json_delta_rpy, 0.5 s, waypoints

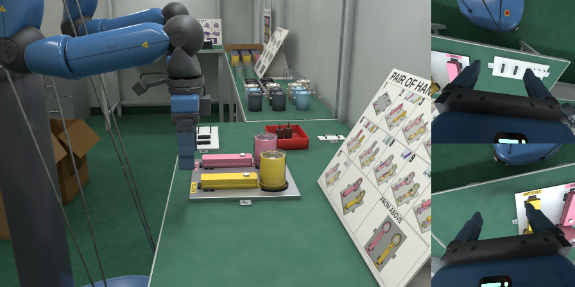R 350 -239 927, 0 0 -100, -7 100 0, 94. L 271 160 953, 0 0 -100, -8 100 0, 94. Base. Camera 462 -999 1201, -7 95 -31, 100 7 -2

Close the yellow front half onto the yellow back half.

{"right": {"position": {"x": -40.9, "y": -65.7, "z": 24.4}, "rotation": {"roll": -0.4, "pitch": 0.3, "yaw": 0.0}}, "left": {"position": {"x": 0.3, "y": 0.0, "z": -0.1}}, "base": {"forward": 0.2, "left": 0.1, "turn_left": 0.0}}
